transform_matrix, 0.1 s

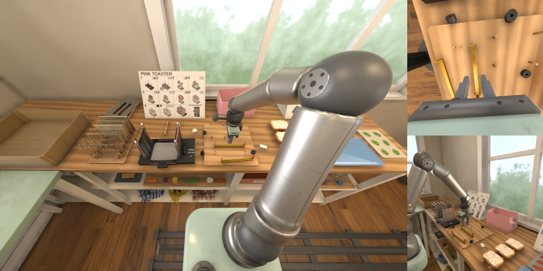R 465 9 906, 0 0 -100, 100 -1 0, 28. Base. Camera 9 150 1481, 64 0 -77, 0 -100 0
matrix: 0.009 1.000 -0.003 0.465 1.000 -0.009 0.001 0.009 0.001 -0.003 -1.000 0.906; gripper: 0.028
base: 0.000 0.000 0.000

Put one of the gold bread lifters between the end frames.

matrix: 0.007 1.000 -0.002 0.466 1.000 -0.007 0.000 0.009 0.000 -0.002 -1.000 0.898
